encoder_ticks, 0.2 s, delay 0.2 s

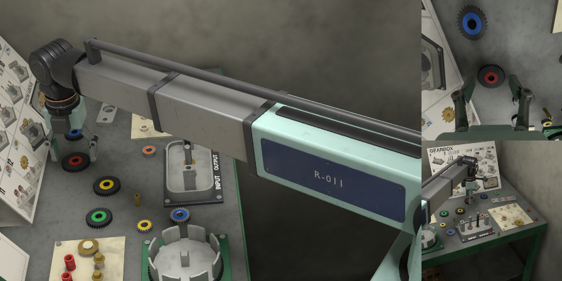R joints 5 84 177 173 0 -83 55, 853 -74 27, 0 0 -100, -87 -50 0, 68. Torso joints 715. Base. Camera -43 654 934, 47 -63 -62, -83 -56 -5
2108,2999,177,173,2048,1100,2673,68,715,0,0,2048

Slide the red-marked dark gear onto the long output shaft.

2108,2989,178,174,2048,1110,2673,68,715,0,0,2048
